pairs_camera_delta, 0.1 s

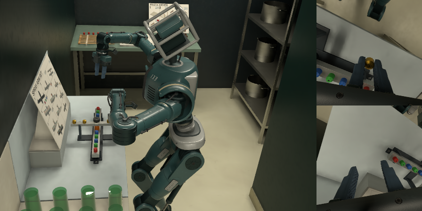R -330 -174 1911, -16 91 39, 76 37 -54, 44. L -188 135 1587, -5 87 49, 35 48 -81, 17. Base. Camera 1043, 6 -86 -50

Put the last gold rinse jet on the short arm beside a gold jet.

R: position x=+0 y=+0 z=+0 rotation rx=-0.1 ry=+0.0 rz=+0.0 | L: position x=-4 y=-44 z=+40 rotation rx=+1.4 ry=-16.3 rz=-9.1 grip=-17 | base forward=+0 left=+0 turn_left=+0.0
